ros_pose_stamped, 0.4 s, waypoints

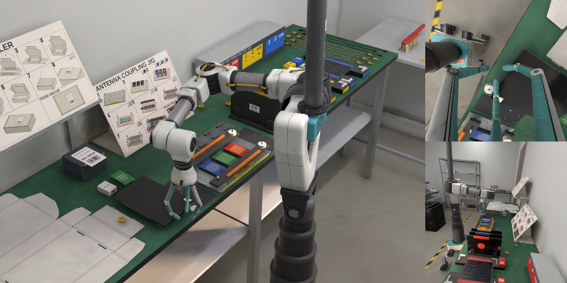R 361 107 25, 0 0 -100, 97 -25 0, 36, tips 0 -25 200, 21 12 200, -21 12 200. Base. Camera -357 1533 1368, 33 -77 -55, -92 -39 0
pose: {position: {x: 0.3606, y: 0.1072, z: 0.0250}, orientation: {x: -0.792, y: -0.610, z: 0.000, w: 0.001}}
gripper: {position: 0.0362}
thumb: {thumb_x: 0.0000, thumb_y: -0.0246, thumb_z: 0.1999}
index: {index_x: 0.0212, index_y: 0.0123, index_z: 0.1995}
middle: {middle_x: -0.0211, middle_y: 0.0122, middle_z: 0.1999}
base: {forward: 0.0000, left: 0.0000, turn_left: 0.000}

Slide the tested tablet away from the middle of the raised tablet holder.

pose: {position: {x: 0.3797, y: 0.1027, z: 0.0241}, orientation: {x: -0.792, y: -0.610, z: -0.001, w: 0.001}}
gripper: {position: 0.0360}
thumb: {thumb_x: 0.0000, thumb_y: -0.0245, thumb_z: 0.1999}
index: {index_x: 0.0206, index_y: 0.0128, index_z: 0.1990}
middle: {middle_x: -0.0211, middle_y: 0.0121, middle_z: 0.2000}
base: {forward: 0.0000, left: 0.0001, turn_left: 0.000}
